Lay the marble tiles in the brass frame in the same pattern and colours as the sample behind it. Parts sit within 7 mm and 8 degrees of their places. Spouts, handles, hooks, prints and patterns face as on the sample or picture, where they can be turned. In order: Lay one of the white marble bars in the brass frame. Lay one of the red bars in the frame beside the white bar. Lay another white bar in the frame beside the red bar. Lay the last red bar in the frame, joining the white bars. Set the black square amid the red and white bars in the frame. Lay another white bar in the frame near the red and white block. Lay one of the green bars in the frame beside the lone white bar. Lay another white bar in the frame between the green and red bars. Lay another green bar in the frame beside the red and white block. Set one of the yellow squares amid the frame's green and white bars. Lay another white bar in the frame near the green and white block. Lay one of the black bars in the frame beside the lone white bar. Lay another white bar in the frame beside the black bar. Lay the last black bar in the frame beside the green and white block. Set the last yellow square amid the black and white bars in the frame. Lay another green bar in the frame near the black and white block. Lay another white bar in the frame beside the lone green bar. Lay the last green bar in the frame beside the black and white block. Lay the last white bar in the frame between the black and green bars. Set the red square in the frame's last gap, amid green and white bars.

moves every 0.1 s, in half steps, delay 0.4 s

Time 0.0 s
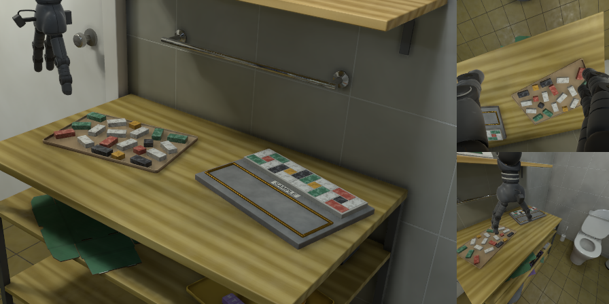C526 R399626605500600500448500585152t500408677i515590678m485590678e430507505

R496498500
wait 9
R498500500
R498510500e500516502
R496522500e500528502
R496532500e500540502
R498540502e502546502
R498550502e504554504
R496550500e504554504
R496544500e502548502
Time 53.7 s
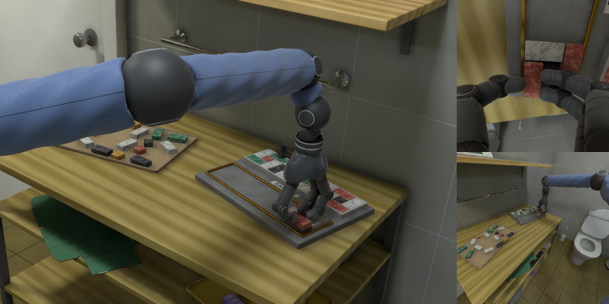C526 R549685547500600500579500562020t500478659i515520660m485520660e473579469

R496496498t500497500i500502500m500502500
Ri500503500m500503500
Rt500498500
hold
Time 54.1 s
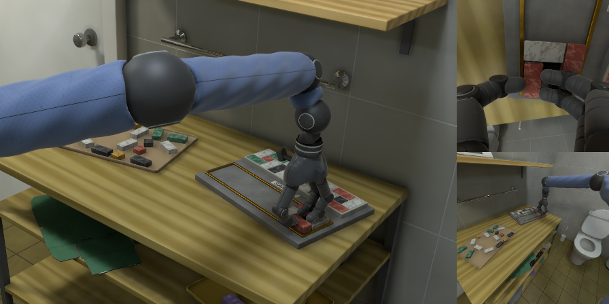C526 R549687547500600500579500562020t500478659i515520660m485520660e473580470

hold
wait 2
R498488500
R496480500
R489472509500496500500
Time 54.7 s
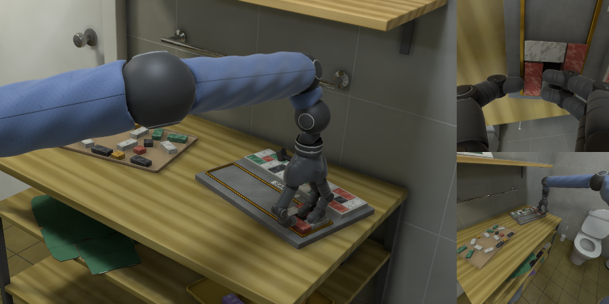C526 R549687547500600500579500562025t500475659i515523660m485523660e473580469

R480468520500492500500
R465472537500488500500
R450480550500486500500e494484525
R437488565500482500500
R428492576500480500500
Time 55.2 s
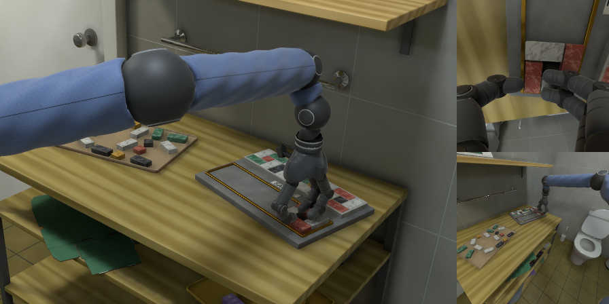C526 R549684548500600500578500563025t500475659i515523660m485523660e473579469

R424496579500480500500
R424496579500480500500e494496545
R424494579502480500500e494494549
R424496581502482502500e492496553
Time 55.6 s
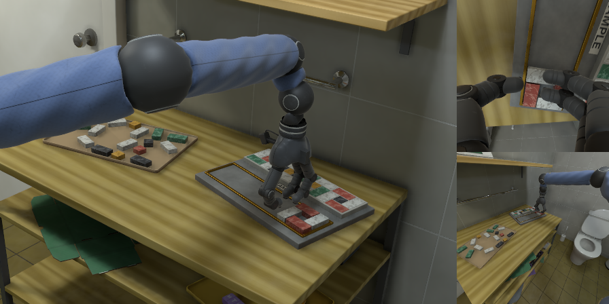C526 R539680558500600500571500571025t500475659i515523660m485523660e471574473

R426496578500482502500
R426496580500480500500
R424496579502480500500
R424498579502480500500e487498561
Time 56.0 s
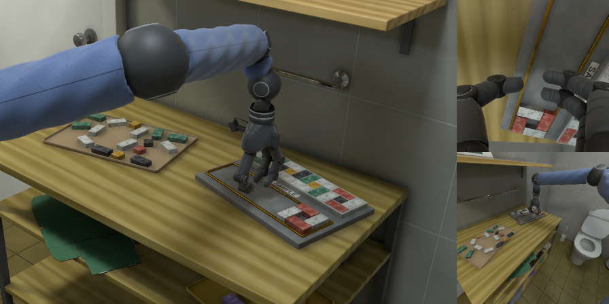C526 R523680575501600500559500581025t500475659i515523660m485523660e470572481

R426496578500480500500e482494568
R424494579500480502500e482500570
R424496579500480502500e480502570
R426498578502482500500e480504568
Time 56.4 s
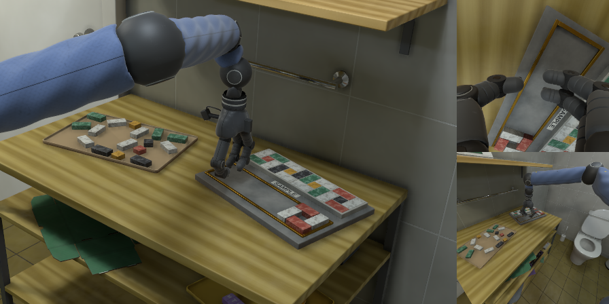C526 R507680593500600500547500588025t500475659i515523660m485523660e468571492

R426496580502482500500e476502570
R424496579502480500500e472502573
R424496579500480500500e468504575
R424498579500480500500e466508577
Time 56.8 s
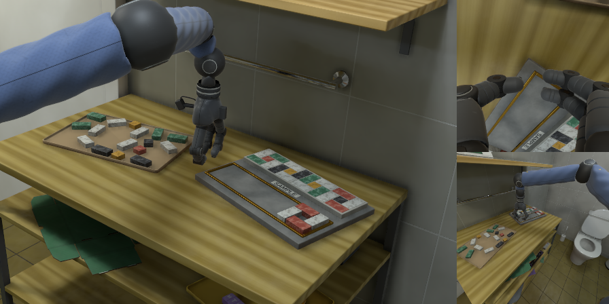C526 R493680608500600500534500594025t500475659i515523660m485523660e463569506

R426496580502480500500e464506575
R428498578502480500500e460506576
R432506572500482500500e460512574
R435516568500482500500e462518569
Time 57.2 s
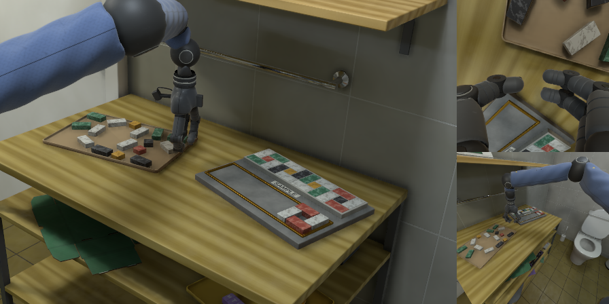C526 R475680627500600500519500598025t500475659i515523660m485523660e457568521

R446522555502482500500
R459522542502484500500
R474516526502490500500
R483510515502494500500
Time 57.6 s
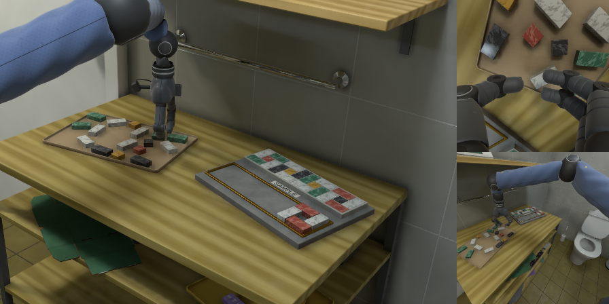C526 R460681644500600500504500600025t500475659i515523660m485523660e448568537

R491504507
hold
R498498500500500500500
hold
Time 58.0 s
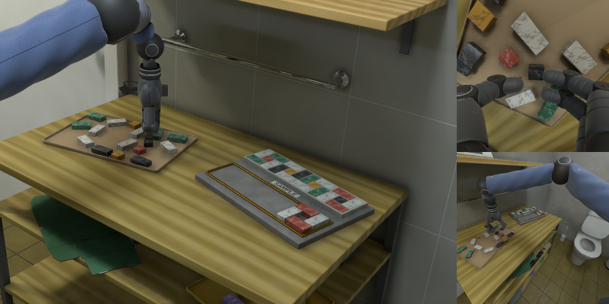C526 R452686653500600500493500600025t500475659i515523660m485523660e443571546

hold
R496504498
R496512496
R498518498
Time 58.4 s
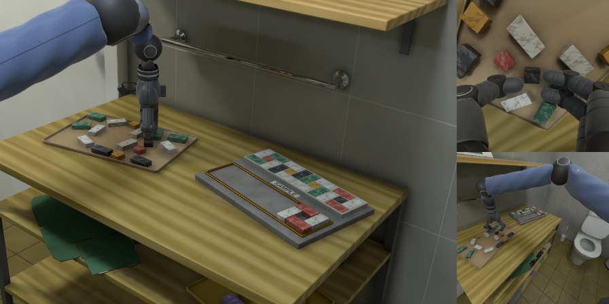C526 R450687655500600500491500600025t500475659i515523660m485523660e442572547

R498516498
R498512500
R498506500
hold
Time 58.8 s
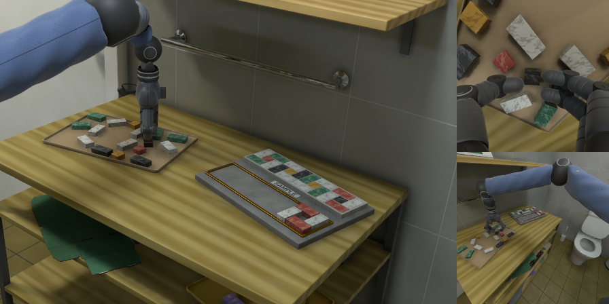C526 R450689655500600500491500600025t500475659i515523660m485523660e443573547

hold
hold
Rt500506500i500495500m500495500
hold
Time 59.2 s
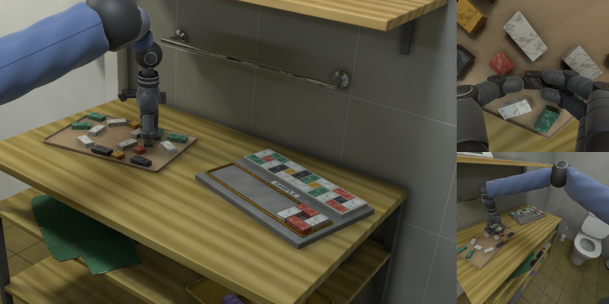C526 R450692655500600500491500600025t500475659i515523660m485523660e443575548

Rt500506500i500495500m500495500
Rt500500499i500499499m500499499
Rt500502498i500498498m500498498
Ri500497498m500497498
Rt500503498
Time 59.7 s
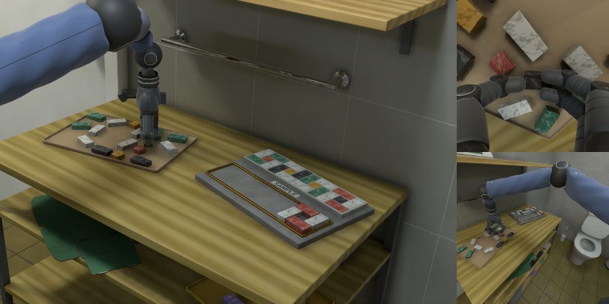C526 R450692655500600500491500600020t500478660i515521661m485521661e444575548

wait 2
R498494498
R498492498
R498488500
R496484500
R496480500
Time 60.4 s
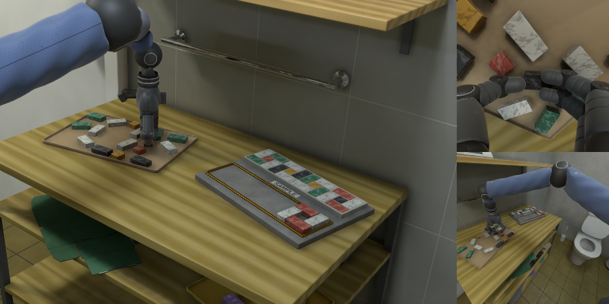C526 R450692655500600500491500600020t500478659i515520660m485520660e443575548

R498476498e492490505
R505474494500502500500e494488502
R511474485500506500500
R524474472500510500500
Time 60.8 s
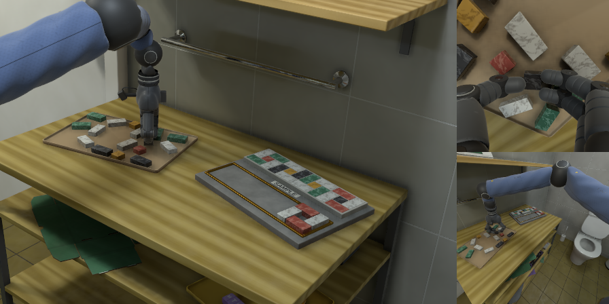C526 R450690655500600500491500600020t500478659i515520660m485520660e443574547

R537476461500514500500
R552478447500518500500
R561480437498518500500e532498447
R568484428498520500500e532496445
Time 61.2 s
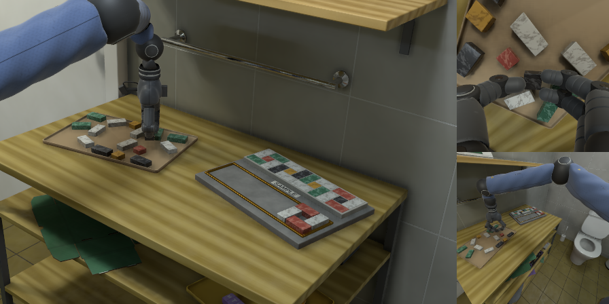C526 R451686654500600500493500600020t500478659i515520660m485520660e443571545

R572488426498520500500e533500441
R574492424500520500500e535506439
R574496424500520500500e533510439
R574498424498520500500e529512443
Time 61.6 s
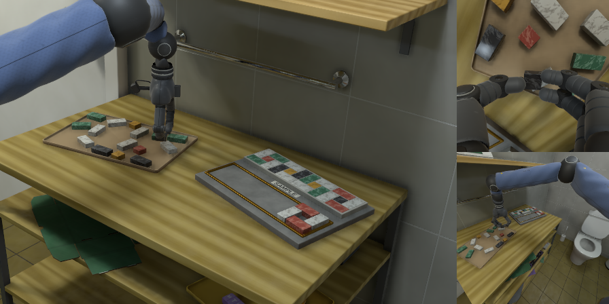C526 R463681642500600501506499600020t500478659i515520660m485520660e450569534

R574498424498518498500e526510448
R574496424498518498500e524510446
R572496424500520500500e524514448
R574496426500520500500e520512450
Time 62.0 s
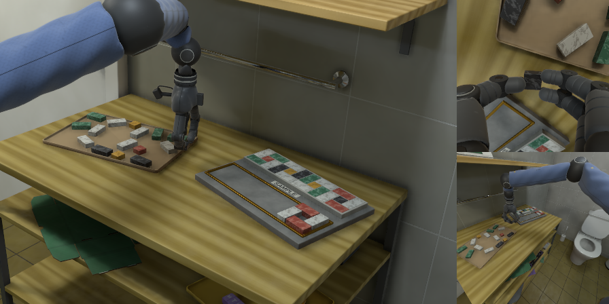C526 R477680628500600501519499598020t500478659i515520660m485520660e458568520

R574498424498520498500e518516454
R574496424498520498500e516514456
R574496426500520500500e515514459
R574496426500520500500e513514461
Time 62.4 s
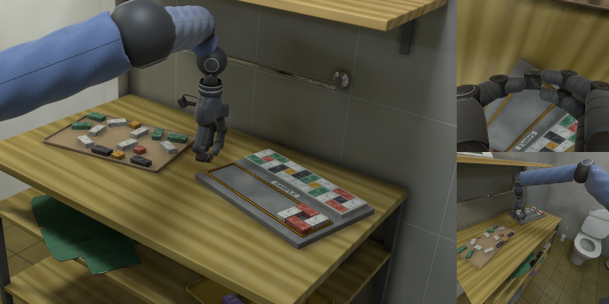C526 R496680609500600500535500594020t500478659i515520660m485520660e464570506

R574496424498520498500e511516465
R572496426498518498500e510516471
R574496424500518498500e510516473
R574496424500520498500e510520477
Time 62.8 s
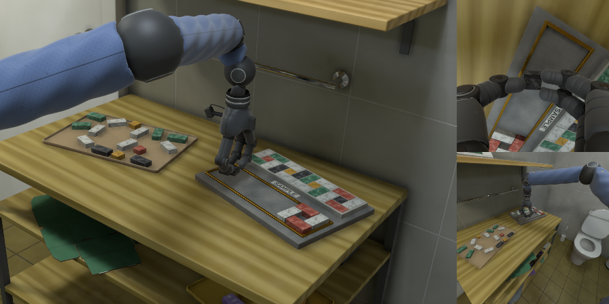C526 R513680593500600500548500587020t500478659i515520660m485520660e467571495

R572496424500520500500e509520483
R568498430498520500500e505522494
R563496437498520498500e504518500
R550500448498518498500
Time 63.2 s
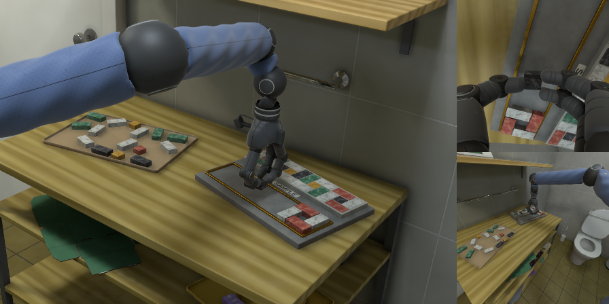C526 R530680576500600500561500580020t500478659i515520660m485520660e470573486

R537504459500514498500
R522510474500510498500
R513510483500506498500
R503504494498504498500
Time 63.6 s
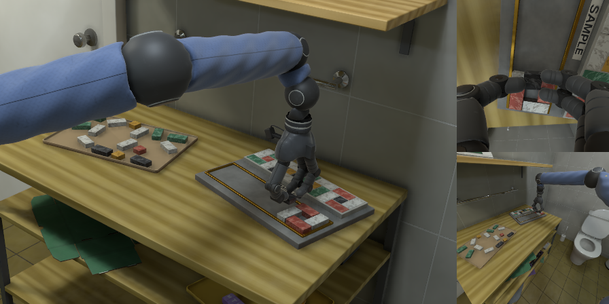C526 R546680561499600500572501569020t500478659i515520660m485520660e471576481

hold
hold
hold
R498504498
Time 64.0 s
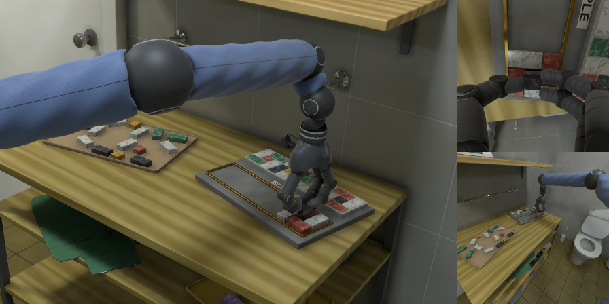C526 R552682555500600500577500564020t500478659i515520660m485520660e472579480

R496510500
R496512500
R496510500
R496508500502500500500
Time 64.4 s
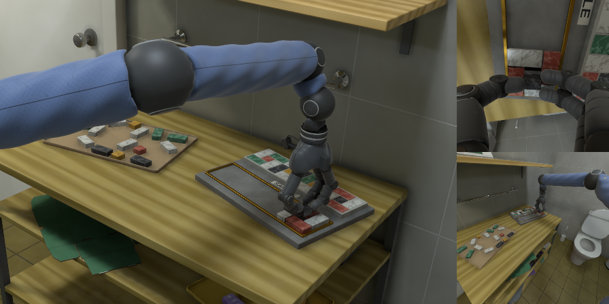C526 R553683554500600499578500563020t500478659i515520660m485520660e472579480

R496504500i500498499m500498499
Rt500501500i500499500m500499500
R496498498t500499500i500501500m500501500
Rt500497500i500502500m500502500
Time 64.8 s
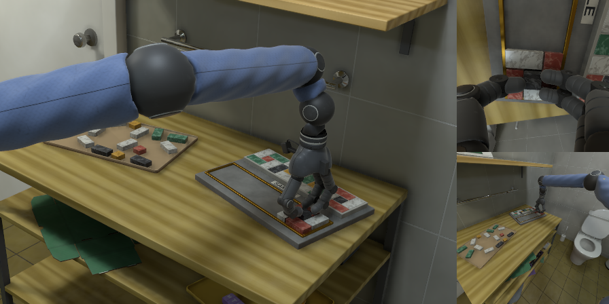C526 R553686554500600499578500563020t500478659i515520660m485520660e473581480

Ri500503500m500503500
hold
hold
hold
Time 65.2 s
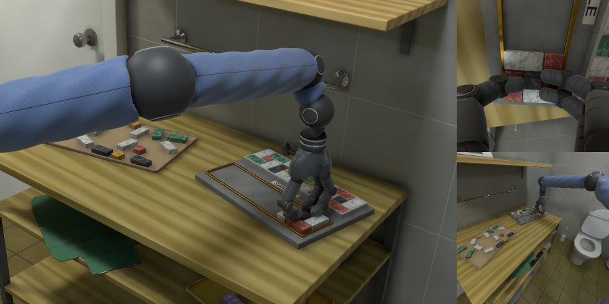C526 R553687555500600500578500563020t500478659i515520660m485520660e473581479

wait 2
R498488500
R496480500
R489472509500498500500
R478468520500494500500
R461470537500488500500e494486523
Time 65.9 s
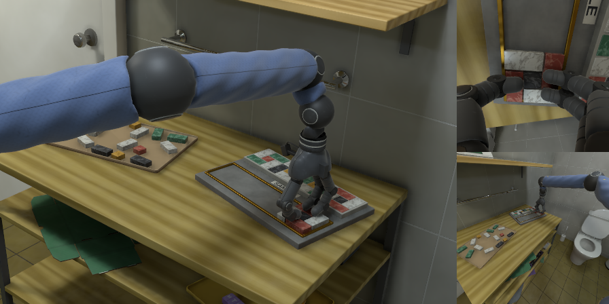C526 R553687554500600500578500563026t500475659i515523660m485523660e473581479

R446476551500484500500e492482527
R433486566500482500500e493488531
R424492577500480500500e493492537
R420496579500480500500
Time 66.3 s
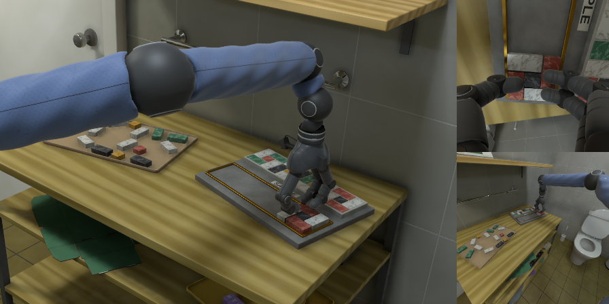C526 R552684556500600500577500563026t500475659i515523660m485523660e472579480

R418496579500480500500
R420498579500480500500
R420496579500480500500e488496553
R419496581500480502500e485492555
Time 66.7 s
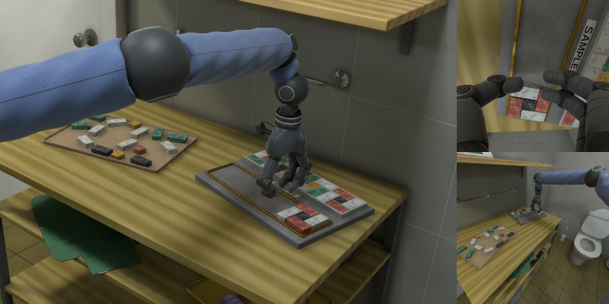C526 R538680570500600500567500574026t500475659i515523660m485523660e470574484

R421494581502480502500
R420496579502480500500
R420496579500480500500
R420496579500480500500e480500568
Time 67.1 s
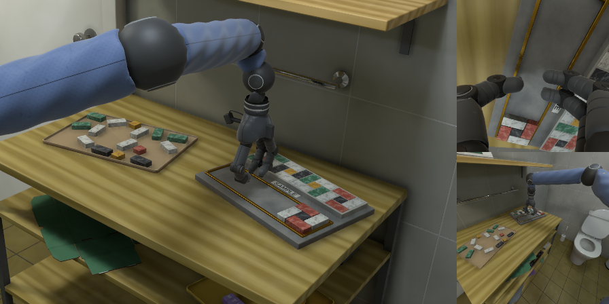C526 R521680587501600499556500583026t500475659i515523660m485523660e468572492

R420496579500480502500e476498568
R420496579500480502500e474500568
R420498579502480500500e474502570
R420498579502480500500e472504571
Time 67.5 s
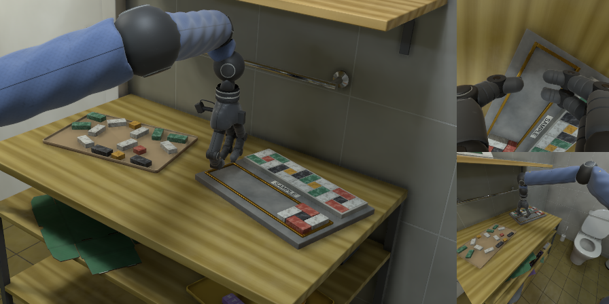C526 R506680603501600500544500590026t500475659i515523660m485523660e465571504

R420496579500480500500e466506573
R421496581500482500500e462506575
R421496581502482500500e460504576
R420496579502480500500
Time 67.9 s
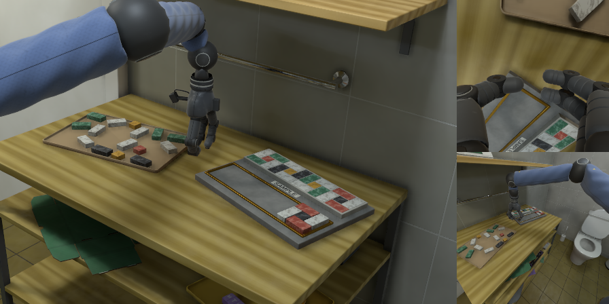C526 R489680620500600499530500595026t500475659i515523660m485523660e459569518

R420496577500480500500
R422496579500480500500
R421498581502480500500e444510579
R421498581502480500500e438506577
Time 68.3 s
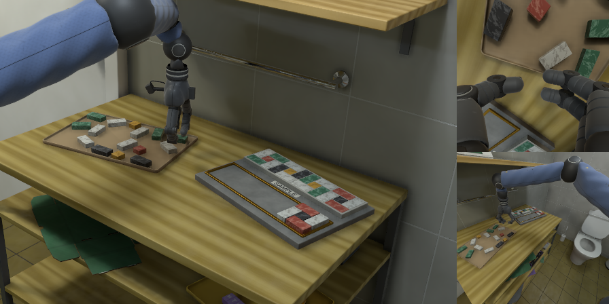C526 R470680640500600500514500599026t500475659i515523660m485523660e451568533

R420494579502480500500
R418496579500480500500
R422500577500480500500
R426508574502480500500
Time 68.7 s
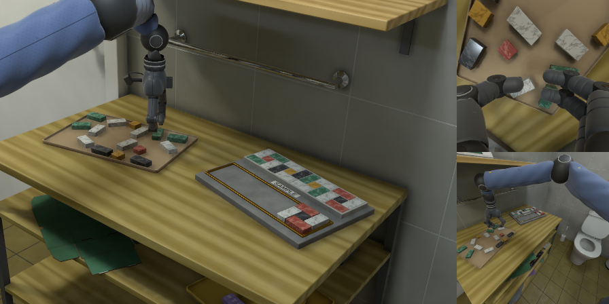C526 R453680657500600500499500600026t500475659i515523660m485523660e440569549

R433518568502482500500e429528568
R444524553502482500500
R457520542502484498500
R472516526502490498500
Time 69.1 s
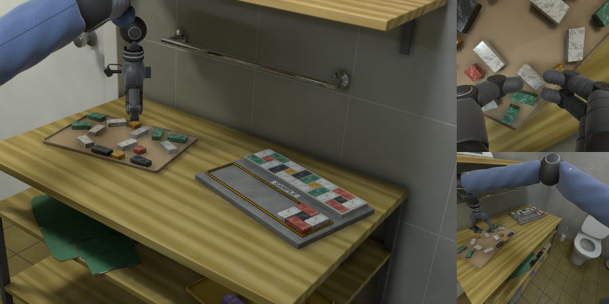C526 R438680672500600499485501599026t500475659i515523660m485523660e425571566

R479512516500494500500
hold
R496500500
hold
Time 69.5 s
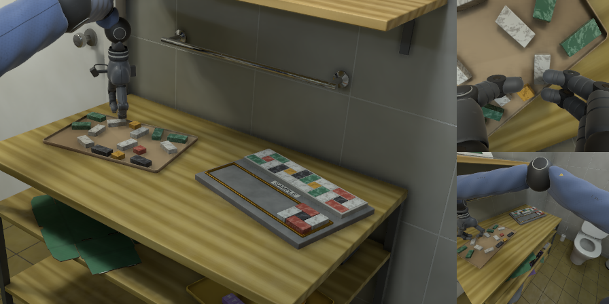C526 R424685687500600500470500596026t500475659i515523660m485523660e412576577

hold
R496498500
hold
R496502498
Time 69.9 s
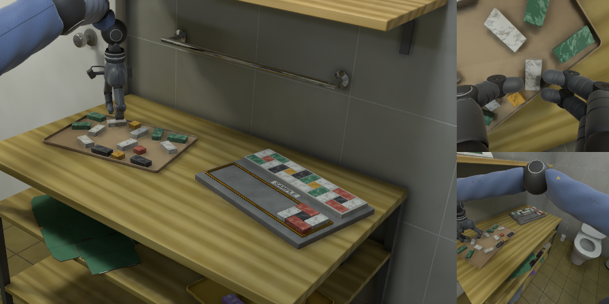C526 R421687689500600500468500595026t500475659i515523660m485523660e409578579

R496510498502498500500
R496516498
R496518498500498500500
R496514500
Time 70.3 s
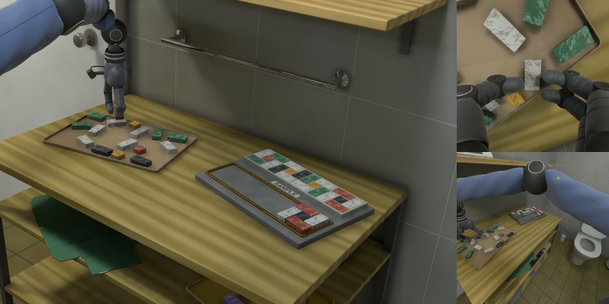C526 R421687689500600500468500595026t500475659i515523660m485523660e409578580

R496510500
hold
R498500498
hold
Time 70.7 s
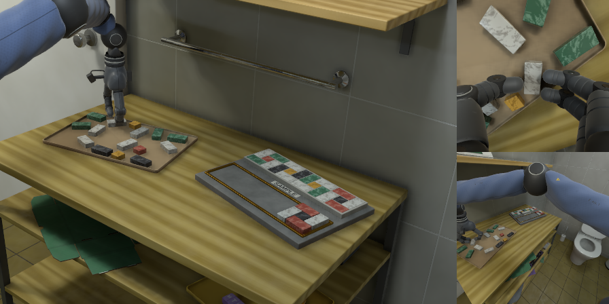C526 R421690689500600500467500594026t500475659i515523660m485523660e411579579

Rt500507500i500495500m500495500
hold
Ri500495500m500495500
Rt500500499i500499499m500499499
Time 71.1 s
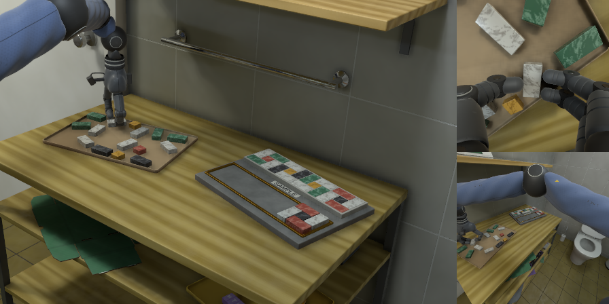C526 R421692689500600500467500594026t500475659i515523660m485523660e411580580

Rt500502497i500497498m500498498
Rm500497498
Rt500503498
hold
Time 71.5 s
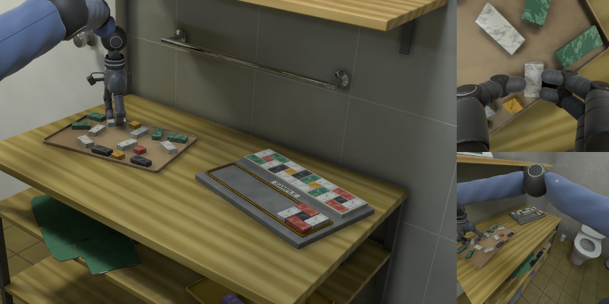C526 R421692689500600500467500594020t500479660i515521661m485521661e411580580

hold
hold
hold
R496498496
hold
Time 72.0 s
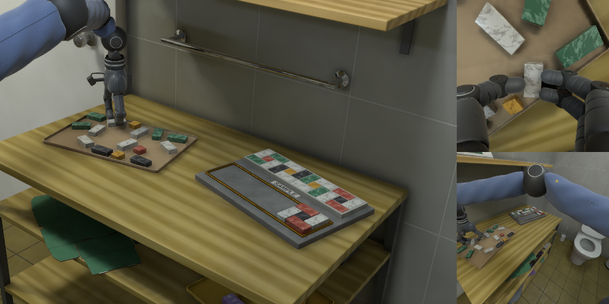C526 R421692689500600500467500594020t500478659i515520660m485521660e411581580

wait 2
R498496498
R498494498
R498488498
R498484500
R498480500
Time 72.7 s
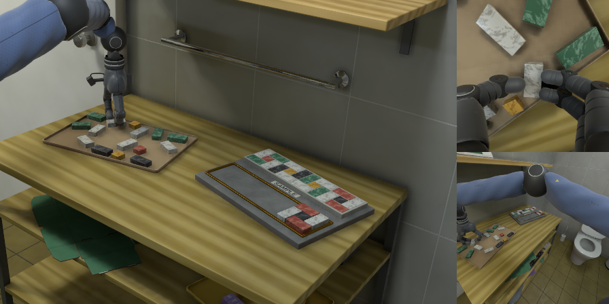C526 R421692689500600500467500594020t500478659i515520660m485520660e411580579

R498476498
R503474492500496500500
R513472483500488500500
R526474470500480500500
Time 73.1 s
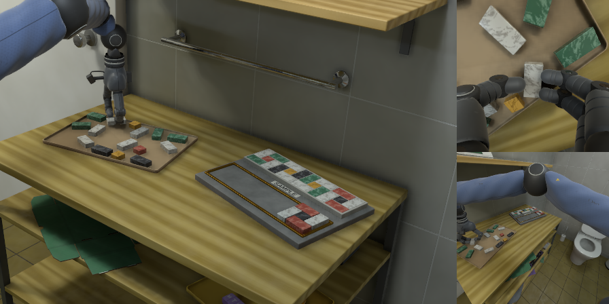C526 R421690689500600500467500594020t500478659i515520660m485520660e411580579

R536476455500474500500e529470467
R551478440500470500500e542464454
R562480429500466500500e552466445
R570484422500466500500e555470439
